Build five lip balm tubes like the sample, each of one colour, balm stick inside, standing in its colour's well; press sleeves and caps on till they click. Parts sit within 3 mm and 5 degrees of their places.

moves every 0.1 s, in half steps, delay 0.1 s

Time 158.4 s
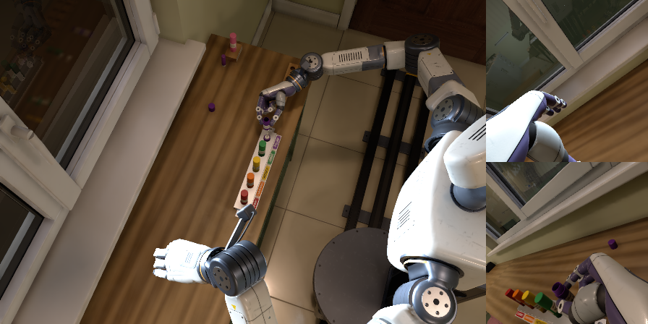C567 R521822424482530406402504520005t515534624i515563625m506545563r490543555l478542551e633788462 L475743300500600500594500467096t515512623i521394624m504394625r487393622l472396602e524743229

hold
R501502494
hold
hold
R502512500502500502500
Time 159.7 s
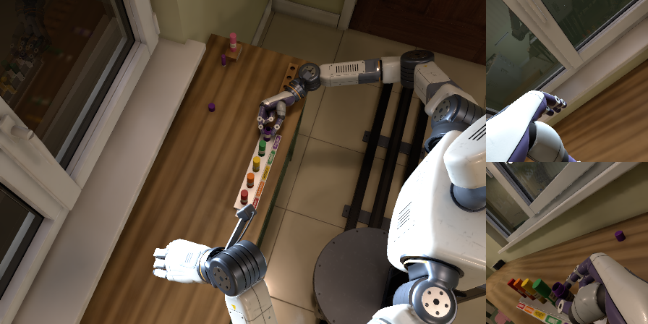C567 R522830421484528405401498516005t515534624i515563625m506545563r490543555l478542551e632799455 L475743300500600500594500467096t515512623i521394624m504394625r487393622l472396602e524743229

Rt500499500i500501500
R500502500t500497500i500503500
Rt500495500i500505500
Rt500491500i500507500m500498503r500498504l501499504
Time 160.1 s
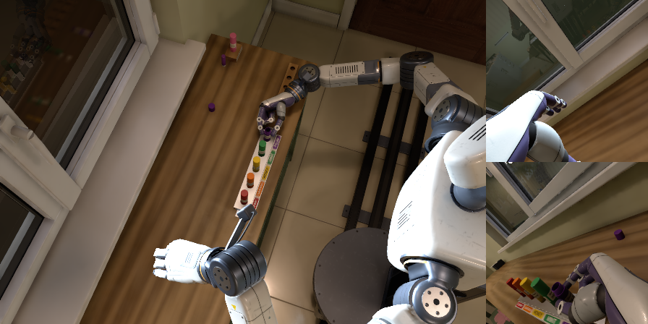C567 R522831421484528405401498516009t515532624i515565625m506545563r490543555l478542551e632799455 L475743300500600500594500467096t515512623i521394624m504394625r487393622l472396602e524743229

Rt500493500i500504500m500500506l500499503
Rt500496500i500501500m500500506r500498507l501498506
R500496498508498499500t500493500i500505500m500500506l500500503
R500488498520496499500m500500502r500500502l500500503
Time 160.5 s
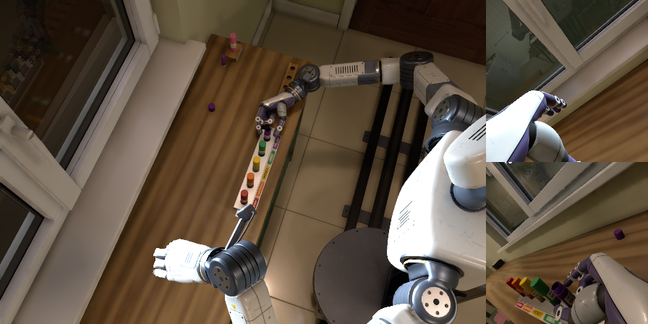C567 R522832421484528405401498516019t515524624i515571625m506544568r490541560l478540555e632799455 L475743300500600500594500467096t515512623i521394624m504394625r487393622l472396602e524743229

R499480496534494498500m500500502r500500502l500500502
R499480490544492496500m500500503r500500502
R500480488548492496500
R502482486550492496500r500500502l501500501
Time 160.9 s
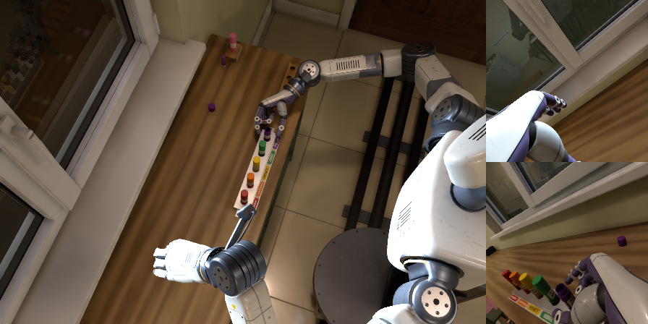C567 R522830420488546412401497512027t515518624i515576625m506544572r490541564l478540558e632792460 L475743300500600500594500467096t515512623i521394624m504394625r487393622l472396602e524743229

R504484483552492495500
R506488481552492495500
R508492481552492495500l500499501e480448519
R510496481550492494500
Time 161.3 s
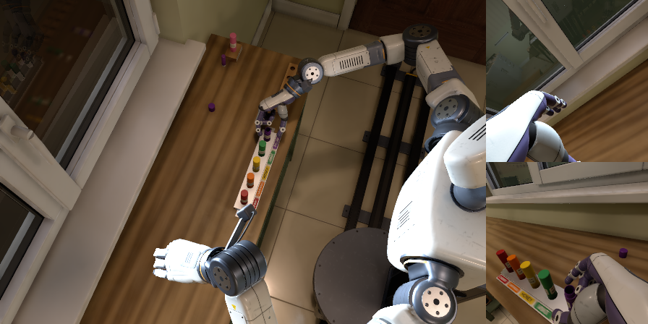C567 R523828417495576435400497505027t515518624i515576625m506544574r490541566l479540559e629778466 L475743300500600500594500467096t515512623i521394624m504394625r487393622l472396602e524743229

R508498483548492496500
R508500485546494496500
R507504489536496497500
R503512494
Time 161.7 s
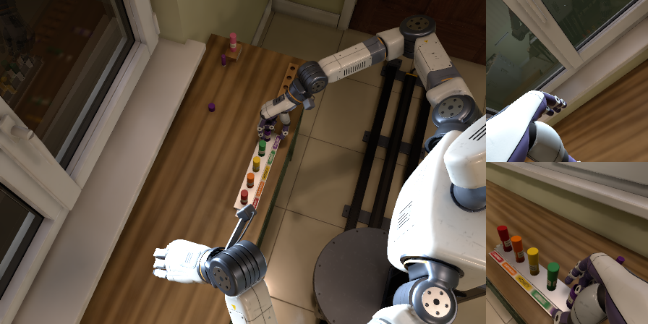C567 R525828415499591458400499500027t515518624i515576625m506544574r490541566l479539560e626775467 L475743300500600500594500467096t515512623i521394624m504394625r487393622l472396602e524742229

R502520498
R502524500
R502524502
R504530501m500499501
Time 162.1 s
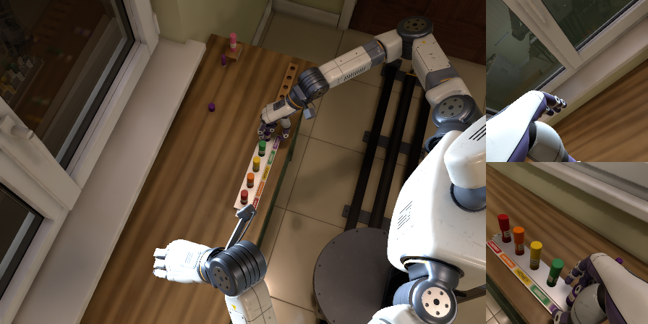C567 R525830414499594466400499499027t515518624i515576625m506544574r490541566l479539560e625776466 L475743300500600500594500467096t515512623i521394624m504394625r487393622l472396602e524742229

R506534501
R506536501499500494500
hold
Rm500500503
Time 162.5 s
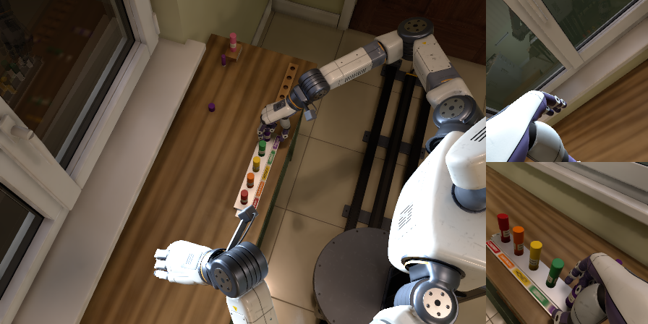C567 R525830415497594467400496499027t515518624i515576625m506543573r490541566l479539560e625777466 L475742299500600500594500467096t515512623i521394624m504394625r487393622l472396602e524742229

R508526501
R508514501
R506492501m500500503
R502468500m500500503
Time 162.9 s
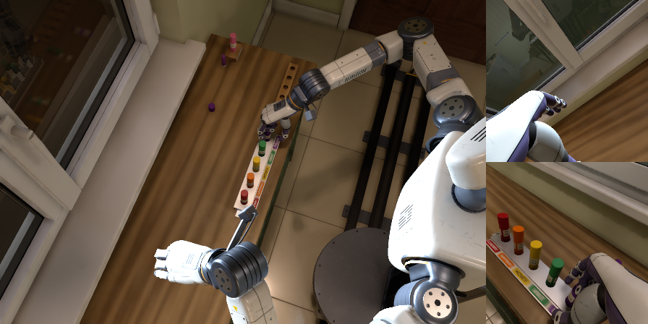C567 R525830415498595467400498499027t515518624i515576625m506543574r490541566l479539560e625776466 L475743300500600500594500467096t515512623i521394624m504394625r487393622l472396602e524743229

R500456500
R500466500m500500499
hold
hold
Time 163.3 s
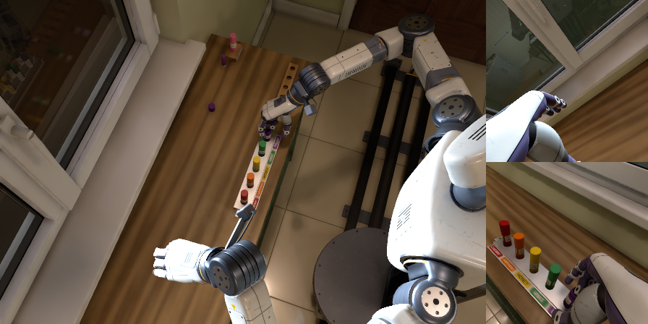C567 R526824415500594466400500499027t515518624i515576625m506543576r490541566l479539560e625774467 L475743300500600500594500467096t515512623i521394624m504394625r487393622l472396602e524742229

hold
hold
hold
R493486511502498502500t500503500i500498500
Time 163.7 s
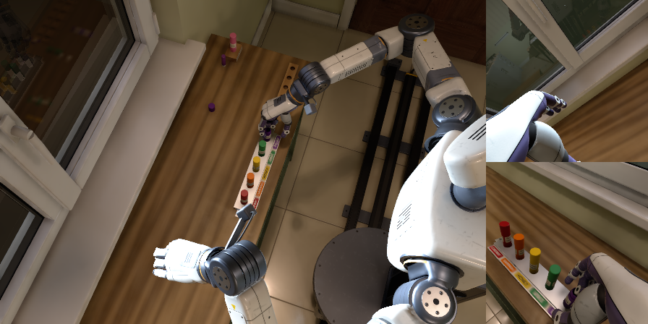C567 R526824415500594466400500499027t515518624i515576625m506543575r490541566l479539560e625774467 L475743300500600500594500467096t515512623i521394624m504394625r487393622l472396602e524742229

R486476528506496501500t501509499i501491499m500500498r500500499l500501498
R471472556512494502500t500504500i500497500m500500499r500499500l500500499
R460480578521490503500t500509499i500491499m500500497r500500498l501500498
R450490595527486507500t499500500i499500500m500500501r500500501l501500501
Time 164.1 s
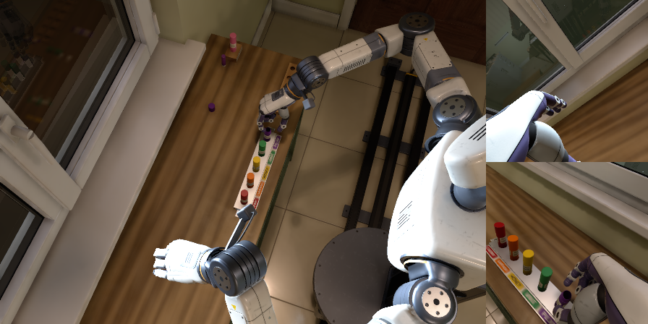C567 R523821420500595470400499497018t516524624i516570625m506543573r490540565l478539559e624773467 L475743300500600500594500467096t515512623i521394624m504394625r487393622l472396602e524742229

R447498602531484508500t500508499i500492499m500500499r500500499l500500499
R447504604536484510500t500497501i500502501m500501502r500500501l500500501
R447504602538482509500r500500501l500500501e463494497
R448506599539482509500
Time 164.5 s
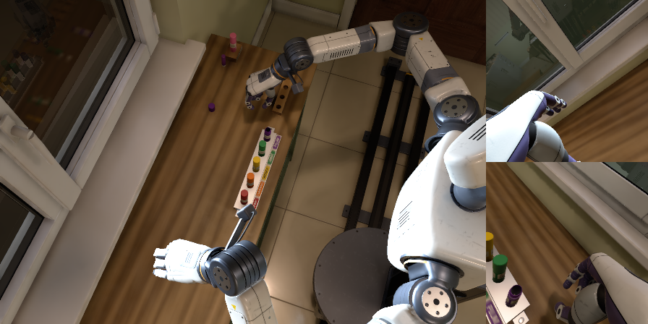C567 R512820442497600492401496485014t515527624i516568625m506543573r490540565l479539559e617772467 L475743300500600500594500467096t515512623i521394624m504394625r487393622l472396602e524743229

R448508599539482509500m500500501
R449510601539482509500
R449510601539480509500
R447510604539480509500
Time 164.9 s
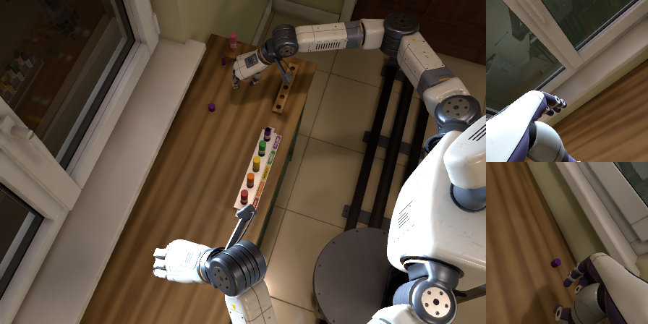C567 R503821460492599513404496473018t515524625i516570626m506544574r490540566l479539560e611772466 L475743300500600500594500467096t515512623i521394624m504394625r487393622l472396602e524743229

R447510604536482510500
R448510599531486508500
R455510589527488507500
R465510571519492506500
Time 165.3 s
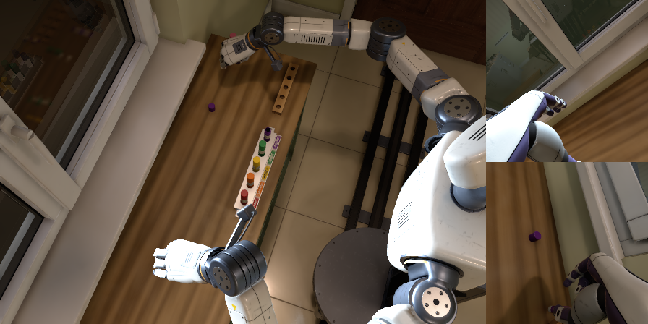C567 R492823480484593534408498461018t515524625i516570626m506544574r490540566l479539560e601773462 L475743300500600500594500467096t515512623i521394624m504394625r487393622l472396602e524743229

R474510552513494504500
R487508528
hold
hold
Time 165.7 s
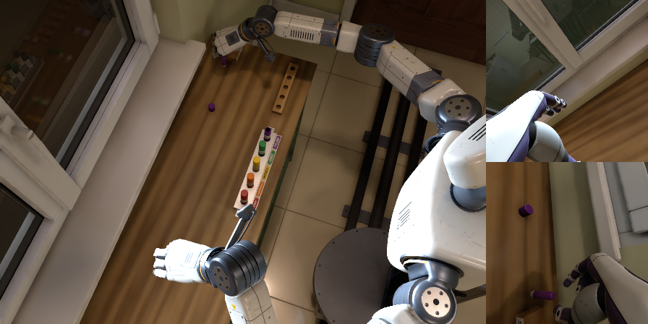C567 R487825492480588542410500457018t515524625i516570626m506544574r490540566l479539560e594774459 L475743300500600500594500467096t515512623i521394624m504394625r487393622l472396602e524743229

hold
R498512500
R498526500502502500500t500506500i500494500
R498534500
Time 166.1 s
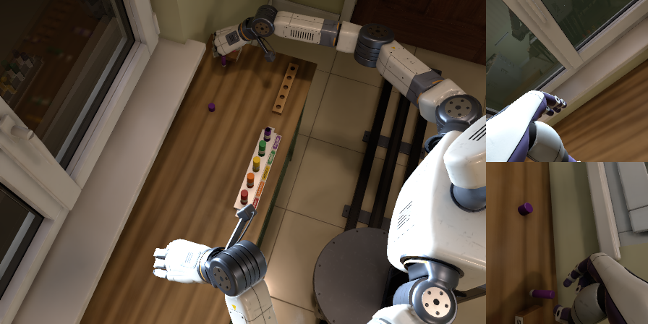C567 R487825492479588542410500457018t515524625i516570626m506544574r490540566l479539560e594775459 L475743300500600500594500467096t515512623i521394624m504394625r487393622l472396602e524743229

R500532500t500506500i500494500
R500522500t500505500i500494500
R500512500t500505500i500494500
R500504500t500505500i501494500
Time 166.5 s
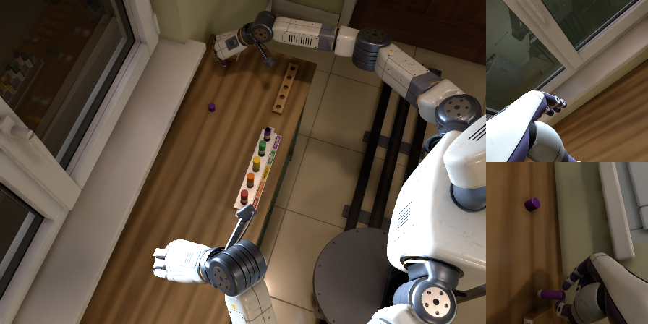C567 R486831492480588543409500458008t515530625i516563626m506544574r490540566l479539560e593777457 L475743300500600500594500467096t515512623i521394624m504394625r487393622l472396602e524743229

Rt500505500i501493500
Rt500503499i500495499
Rt501509497i501491496m500500498r500500498l500500498
Rt501515495i502486494m500500497r500500497
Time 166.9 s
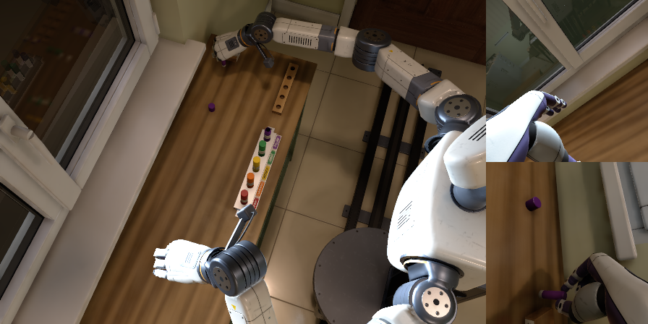C567 R486831492480588543409500458003t515533625i516558626m506544574r490540566l479539560e593777457 L475743300500600500594500467096t515512623i521394624m504394625r487393622l472396602e524743229

Rt501516494m500500497l501500497
R500498498i502486495m500500497r500500497
R505484489t502515495m500500497r500500497l501501497e511486511
R513468474500502500500m500500497r500500497
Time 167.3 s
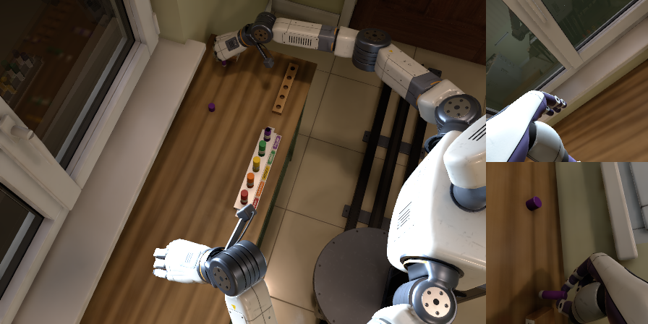C567 R486832492480588543409500458002t515534624i516558625m506544571r490540563l479539557e593777457 L475743300500600500594500467096t515512623i521394624m504394625r487393622l472396602e524743229

R524456451500504500500m500500497r500500497l500500498
R537454425498506500500m500500497r500500497l500500498
R547454399498510500500
R555458384500512500500m500500497r500501498l500501498
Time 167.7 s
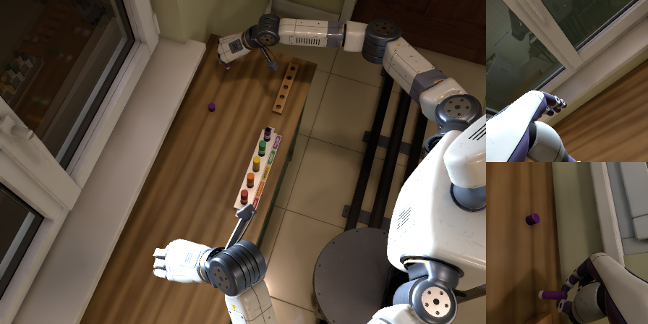C567 R490824483481588543409500460002t515534624i516558625m506544568r490540559l479540554e601773462 L475743300500600500594500467096t515512623i521394624m504394625r487393622l472396602e524743229

R558460371500514500500
R560462369500516498500
R558464371498516498500m500501498r499501499l500501499
R558466373498516498500
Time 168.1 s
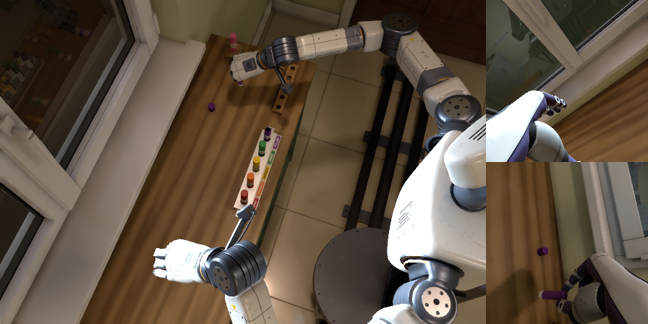C567 R503816457485588545405500469002t515534624i516558625m506544565r490541558l479541552e612771466 L475743300500600500594500467096t515512623i521394624m504394625r487393622l472396602e524743229

R560468373500514498500
R558470373500514498500m500500499r500501499
R554476384500512498500e466508490
R546486401500510498500
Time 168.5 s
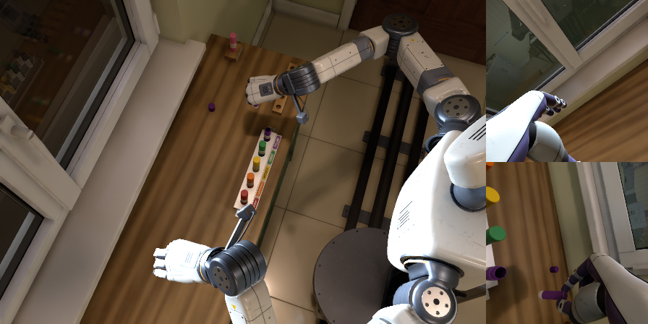C567 R513810435489588546403500477002t515534624i516558625m506545563r490542557l478542551e611773465 L475743300500600500594500467096t515512623i521394624m504394625r487393622l472396602e524742229

R533500427500506498500
R522510451
R511512474
hold
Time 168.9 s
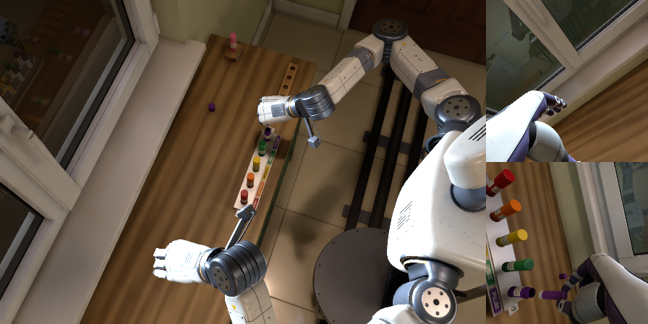C567 R521809420491588546402500482002t515534624i516558625m507545563r490542556l478542551e605775463 L475743300500600500594500467096t515512623i521394624m504394625r487393622l472396602e524743229

hold
R500500500
hold
R500502500498500502500
R502510502499500504500
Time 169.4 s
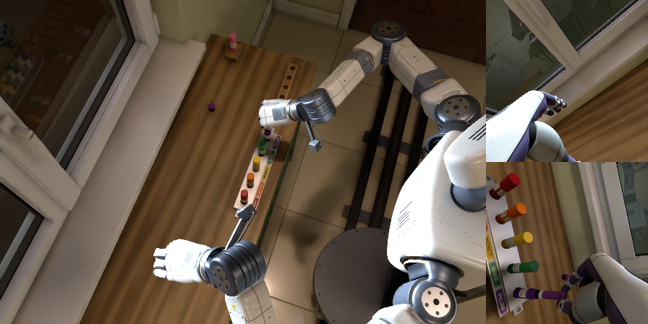C567 R521810419491588546402500482002t515534624i516558625m507545563r490542556l478542551e604776463 L475743300500600500594500467096t515512623i521394624m504394625r487393622l472396602e524743229

R502516502499500504500
R502520502499500504500
R500532500
R500548500
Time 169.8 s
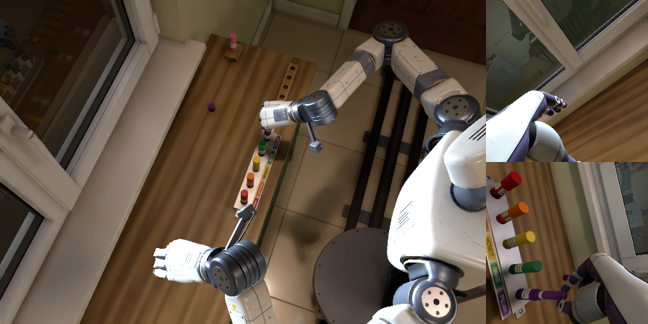C567 R521813419489588545402497482002t515534624i516558625m507545563r490542556l478542551e606777463 L475743300500600500594500467096t515512623i521394624m504394625r487393622l472396602e524743229

R500556500
R500550500
R500536500t502508498i501493498
R500518500t499500500i500499500
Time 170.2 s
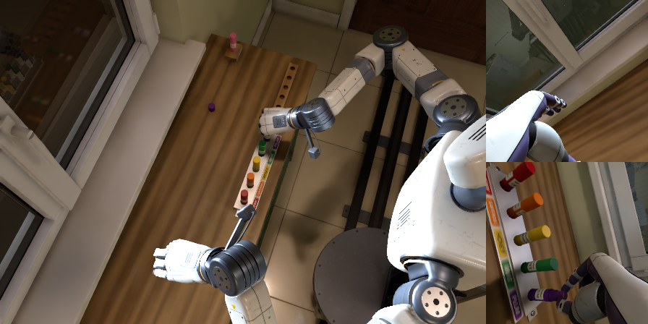C567 R521823419489588545402497482002t515534624i516558626m507545563r490542556l478542551e608781462 L475743300500600500594500467096t515512623i521394624m504394625r487393622l472396602e524743229

R500506500t500498500i500502500
Rt500496500i500504500
Rt501493500i499508500m500500502r500499502l500499501
Rt501493500i499508500m500501504r500499504l500499504
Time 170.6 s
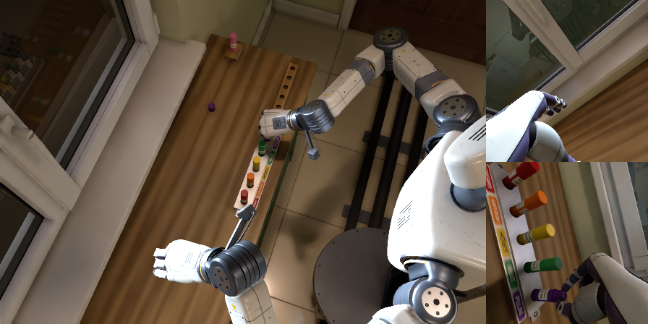C567 R521824419489588545402497482009t515530624i516563626m507545563r490542557l478541551e609782462 L475743300500600500594500467096t515512623i521394624m504394625r487393622l472396602e524743229

Rt500497500i499504500m500499504l500499503
R498496500t500497500i500504500m500498507r500499506l501499505
R495482505498502500500t500495500i500505500l500500503
R485466512496506501500m500501504r500499505l500500503
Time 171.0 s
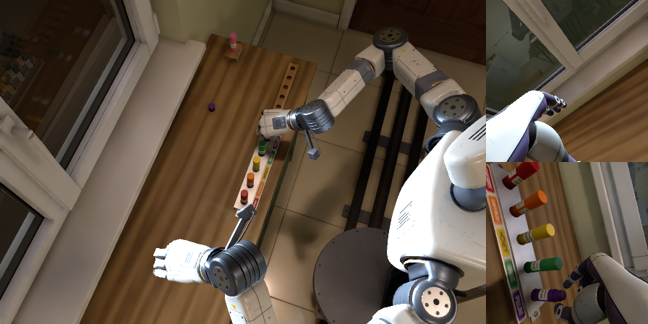C567 R521824419489589545402497482016t515525624i515569626m507543569r490541562l478540556e609782462 L475743300500600500594500467096t515512623i521394624m504394625r487393622l472396602e524743229

R462464531490512499500m500500502r500500502l500500502e484480504
R440474550482520500500m500500502r500500502e478480501
R420490567474526501500
R417508571468532500500m500500502
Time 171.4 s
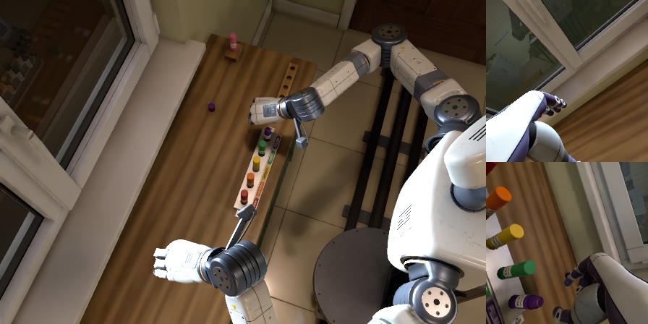C567 R513818426493592539400496491022t515521624i515572626m507543573r490540566l478540559e606779462 L475743300500600500594500467096t515512623i521394624m504394625r487393622l472396602e524743229

R415520572466534500500l501499501
R414526568466534502500
R413532564468534502500
R413538560470532502500
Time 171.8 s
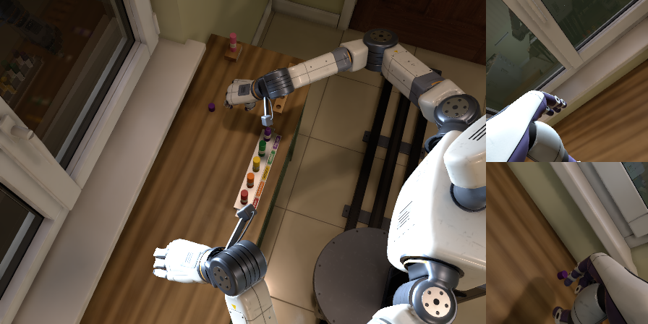C567 R497822438499598518401496514022t515521624i515572626m507543574r490540566l479539559e599780459 L475743300500600500594500467096t515512623i521394624m504394625r487393622l472396602e524743229

R414542554474530501500
R421542545480524503500
R438536532488514502500
R454526520
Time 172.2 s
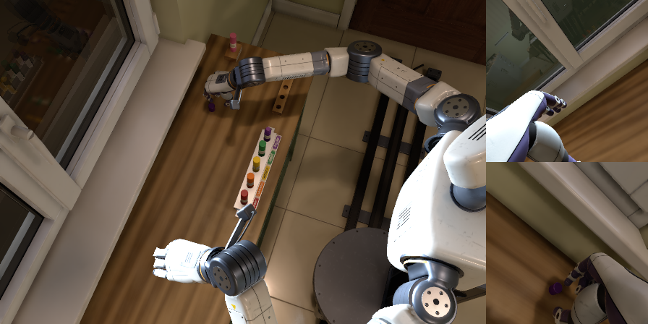C567 R481830447501600501405500533022t515521624i515573626m507543574r490540566l479539560e588783452 L475743300500600500594500467096t515512623i521394624m504394625r487393622l472396602e524743229

R473514510
hold
hold
R502502500
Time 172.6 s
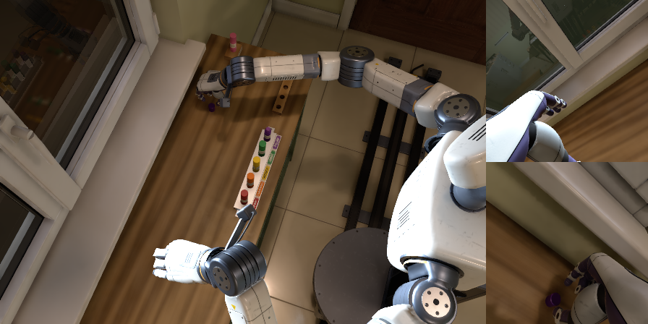C567 R476832449500600500406500533022t515521624i515572626m507543574r490540566l479539560e582783447 L475743300500600500594500467096t515512623i521394624m504394625r487393622l472396602e524743229

Re503494506
hold
hold
hold
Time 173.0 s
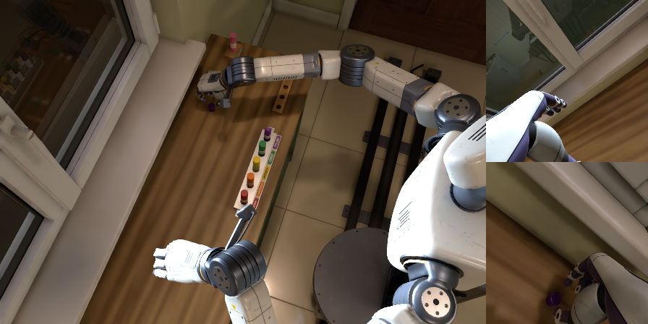C567 R477833449500600500406500533022t515521624i515572626m507543574r490540566l479539560e582783448 L475743300500600500594500467096t515512623i521394624m504394625r487393622l472396602e524743229

R500514500
R498528500
R498538500
R500536500t500505500i500493500
R500526500
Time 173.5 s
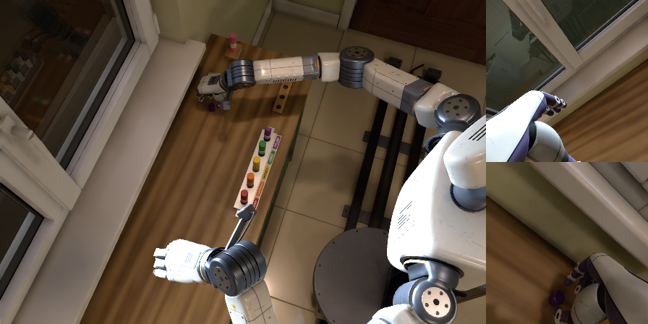C567 R476838449500600500406500533022t515521624i515572626m507543574r490540566l479539560e582785447 L475743300500600500594500467096t515512623i521394624m504394625r487393622l472396602e524743229

R500514500t500505500i500493500
Rt500504500i501493500
Rt500504500i501493500
Rt500504500i501493500
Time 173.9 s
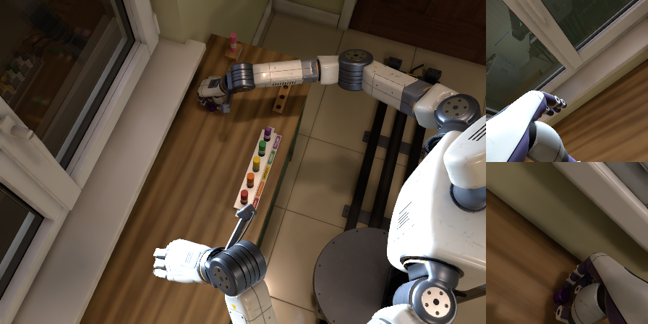C567 R476840449500600500406500533012t515527624i515564626m507543574r490540566l479539560e582786446 L475743300500600500594500467096t515512623i521394624m504394625r487393622l472396602e524743229

Rt500501500i500496499
Rt500507498i501491497m500500499r500500499l500500499
R506492497t501514496i502486495m500500497r500500497l500500497
R513476492t502519494i503483493l501500497
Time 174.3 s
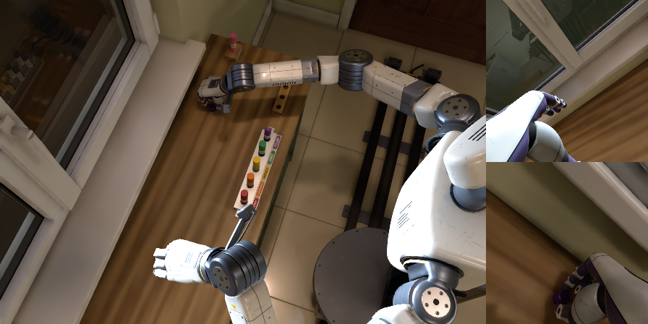C567 R476840449500600500406500533009t515527625i516560626m507544574r490540566l479539559e582786446 L475743300500600500594500467096t515512623i521394624m504394625r487393622l472396602e524743229

R530460480500498502500m500500497r500500497
R550448465500494502500t501519495i503482494m500500497r500500497l501501497
R569446455500492500500t501518495m500500497
R578446450498490500500m500500497r500500497l500500498
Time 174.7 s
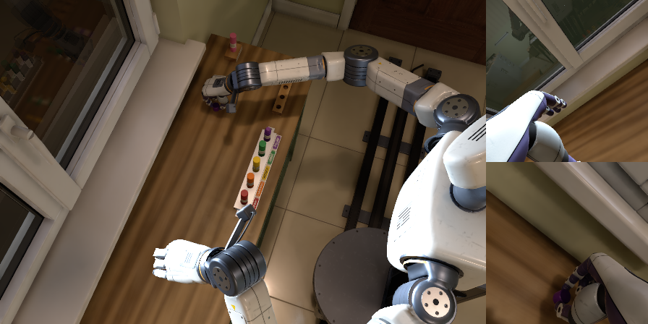C567 R483833445499600501405499531008t515529624i516560626m507544570r490540562l479540555e590785453 L475743300500600500594500467096t515512623i521394624m504394625r487393622l472396602e524743229

R582452445498490500500i503482493m500500497r500500497l500500498e561484538
R584458445500490500500
R587460442500488498500m500500497r500501497l500501498
R587462442498488498500
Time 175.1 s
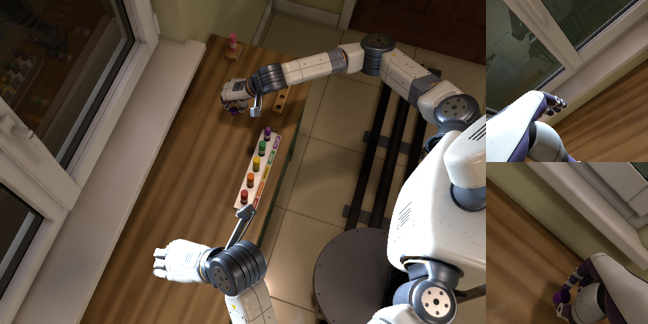C567 R497824436498600501403498526008t515529624i516559626m507544567r490540559l479540553e599782458 L475743300500600500594500467096t515512623i521394624m504394625r487393622l472396602e524743229

R585466443498488498500m500500497
R582470445500490500500
R570482453m500501498r499501499l500501499
R554496463500496498500
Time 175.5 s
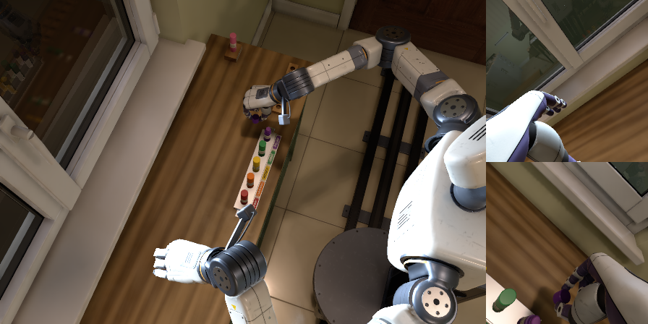C567 R513818425498600501402498519008t515529624i516559626m507544564r490541557l479541552e610780462 L475743300500600500594500467096t515512623i521394624m504394625r487393622l472396602e524743229

R531506478
R515506490r500502499
hold
hold
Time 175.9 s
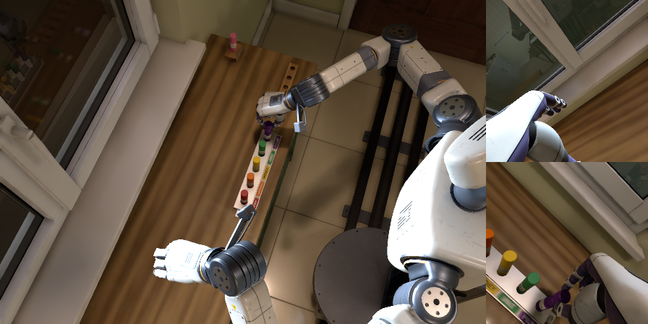C567 R521817420499600501401498517008t515529624i516559626m507545563r490542556l478542551e614780464 L475743300500600500594500467096t515512623i521394624m504394625r487393622l472396602e524743229

hold
R498510500498500500500
R498520500
R500524500
R500520500e502498502
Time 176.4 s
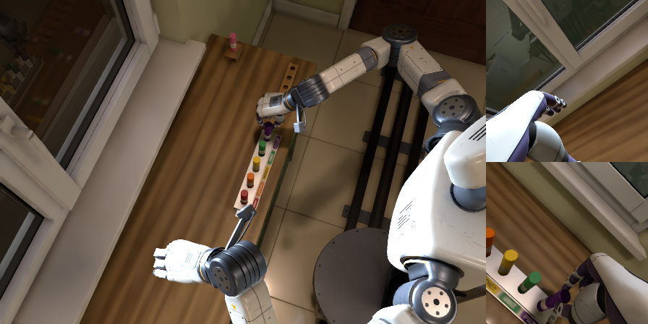C567 R521819420499600500401499517008t515529624i516559626m507545563r490543556l478542551e614781463 L475743300500600500594500467096t515512623i521394624m504394625r487393622l472396602e524743229

R500518500e502498502
R498516500t501513496i502486495
R500514500t501505499i501495499
Rt500499500i500501500
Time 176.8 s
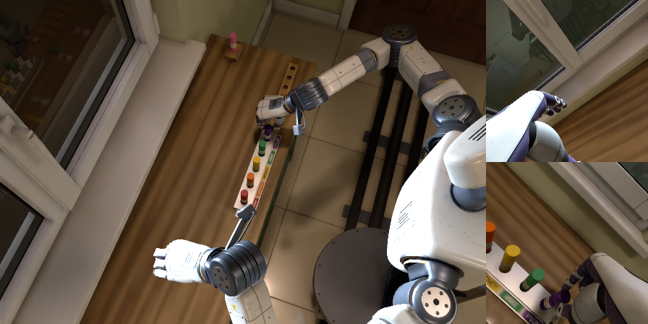C567 R521823420499600500401499517009t515529624i516559626m507545563r490543556l478542551e614781463 L475743300500600500594500467096t515512623i521394624m504394625r487393622l472396602e524743229

R500502500t500497500i500503500
Rt500495500i499505500
Rt500492500i499511499m500499505r500498504l500499504
Rt500495500i500509499m500499504l500499503
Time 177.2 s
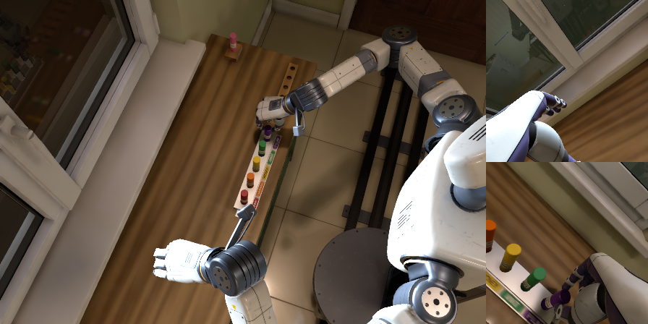C567 R521824420499600500401499517013t515526624i515563626m507545563r490543556l478542551e614781463 L475743300500600500594500467096t515512623i521394624m504394625r487393622l472396602e524743229

R500500500t500500499i500505500m499499507r500498507l501498506
Rt500502500m499500506r500500504l500500503
R502502498494500501500t500497500i500505500m499500506r500500504l500500503
R503504494484500502500m500500502r500500502l500500502
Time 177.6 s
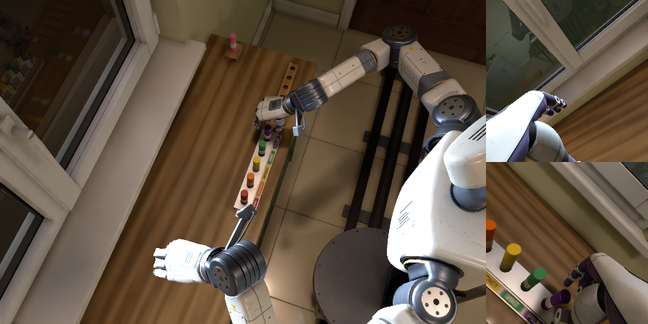C567 R521824420499600500401499517020t515522624i515571626m506543570r490541562l479540556e614781463 L475743300500600500594500467096t515512623i521394624m504394625r487393622l472396602e524743229

R509506489472500504500t500496500m500500502r500500502
R512508486464500505500r500500502
R518508486462500505500l501500501
R519504488465500507500m500500501r500499501
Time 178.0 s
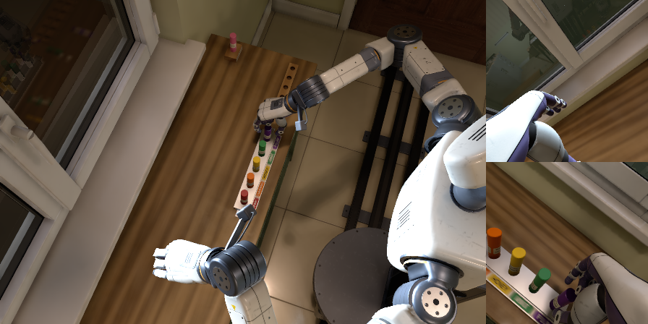C567 R522825417496598481401500517027t515518624i515576625m506544574r490541565l478540558e621781464 L475743300500600500594500467096t515512623i521394624m504394625r487393622l472396602e524743229

R515506490472498506500
R507512495l500499501
R502520498
R500522498
